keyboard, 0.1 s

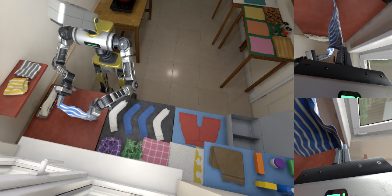R -602 935 400, -27 31 -91, -10 -95 -30, 2. L -377 922 332, -72 68 -14, 1 -18 -98, 1. Base. Camera 1980, 2 90 44, 100 -2 0

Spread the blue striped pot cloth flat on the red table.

R> a3 f3 s9 e1 x2 L> a2 s9 l1 x1
